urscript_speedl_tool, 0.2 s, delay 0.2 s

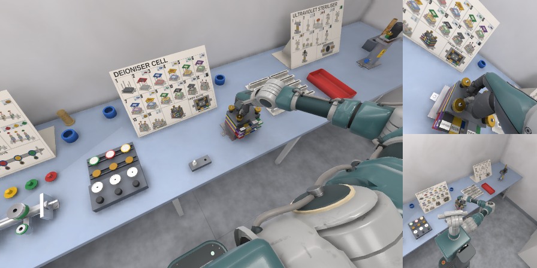R 166 594 525, 0 100 2, -37 -2 93, 7, tips 14 34 124, 23 54 125, 6 58 125, -10 43 56, -22 42 50. Base. Head -27 55. Camera 714, 0 82 57, 100 0 0

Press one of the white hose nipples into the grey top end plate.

speedl(in_tool([-0.001, 0.000, -0.019, 0.00, 0.00, 0.00]), a=5)
rq_move(255)
set_thumb([0.000, 0.000, 0.000])
set_index([0.000, 0.000, 0.000])
set_middle([0.000, 0.000, 0.000])
set_ring([0.000, 0.000, 0.000])
set_little([0.000, 0.000, 0.000])
set_base([0.000, 0.000, 0.00])
set_head([0.00, 0.00])
